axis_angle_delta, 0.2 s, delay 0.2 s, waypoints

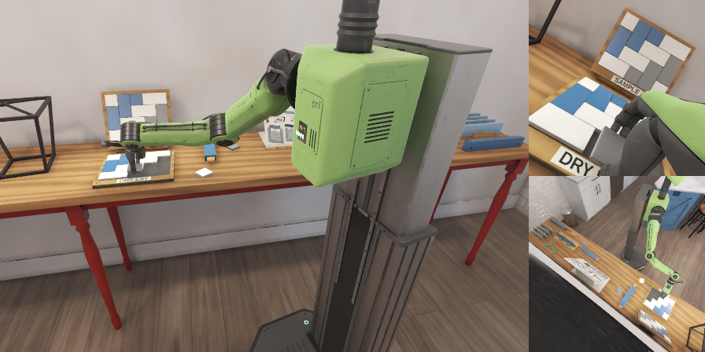R 443 -652 64, 9 -16 -98, -20 -97 14, 45, tips 15 17 124, 24 77 125, 7 77 125, -11 43 56. Base. Camera 439 467 628, -37 -78 -51, -91 42 2

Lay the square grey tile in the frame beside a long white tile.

position: 0.5 -0.5 -1.5; rotation: 0.78 0.61 -0.10 13.3; gripper: 3.1; thumb: 0.1 1.4 -0.2; index: -0.1 -0.7 -0.1; middle: 0.0 -0.7 -0.1; ring: 0.0 0.0 0.0
base: 0.0 0.0 0.0
